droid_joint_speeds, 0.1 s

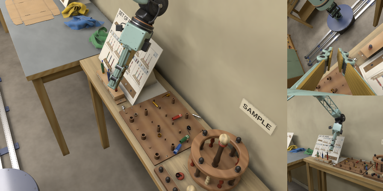R joints 9 49 83 -10 82 47, 727 -171 177, -56 -9 -82, 63 60 -50, 17. Torso joints 144. Camera 453 -895 869, 35 61 -71, 87 -49 0

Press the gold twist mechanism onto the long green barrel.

[0.32, -0.19, 0.29, 0.63, -0.85, 0.27, 0.91, 0.000]
